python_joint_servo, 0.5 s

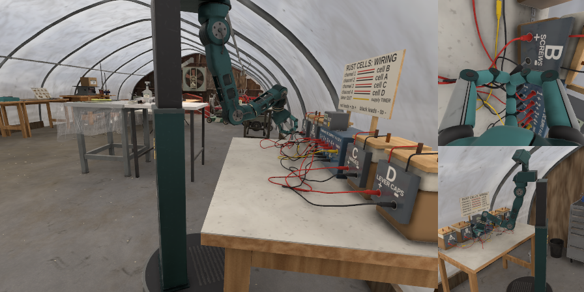R joints -4 11 109 20 -102 60, 544 34 111, 63 -20 -75, 35 -78 51, 1, tips 0 -11 137, 6 3 134, -8 5 138. Torso joints 710. Base. Camera -205 -926 327, 31 92 -25, 95 -32 2
arm.servo_j([-0.072, 0.193, 1.911, 0.345, -1.786, 1.041])
arm.gripper.move(0.001)
arm.move_thumb(0.000, -0.011, 0.137)
arm.move_index(0.006, 0.003, 0.134)
arm.move_middle(-0.008, 0.005, 0.138)
torso.move(0.710)
base.move(0.000, 0.000, 0.000)

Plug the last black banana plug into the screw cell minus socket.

arm.servo_j([-0.194, 0.273, 1.618, 0.053, -1.448, 1.518])
arm.gripper.move(0.000)
arm.move_thumb(0.000, -0.002, 0.130)
arm.move_index(-0.001, -0.001, 0.129)
arm.move_middle(0.006, -0.003, 0.127)
